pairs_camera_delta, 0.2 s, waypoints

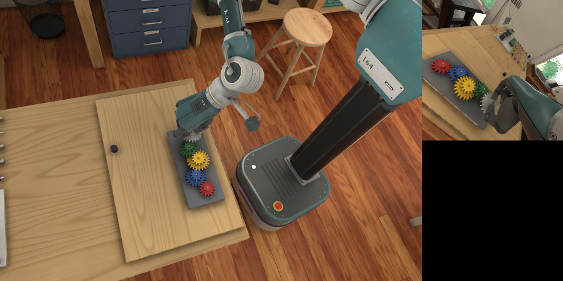R -53 -20 799, -17 36 92, -90 33 -29, 4, tips 19 33 107, 18 58 107, 7 45 63, -10 43 56, -22 42 51. Base. Camera 771, 14 -45 -88

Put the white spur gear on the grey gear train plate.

position x=+0 y=+3 z=+3 rotation rx=+0.5 ry=-0.3 rz=-0.4 grip=-4 thumb thumb_x=-1 thumb_y=+5 thumb_z=-2 index index_x=+1 index_y=-6 index_z=-3 middle middle_x=+0 middle_y=+0 middle_z=+0 ring ring_x=+0 ring_y=-1 ring_z=+0 little little_x=+0 little_y=+0 little_z=+0 | base forward=+0 left=+0 turn_left=+0.0
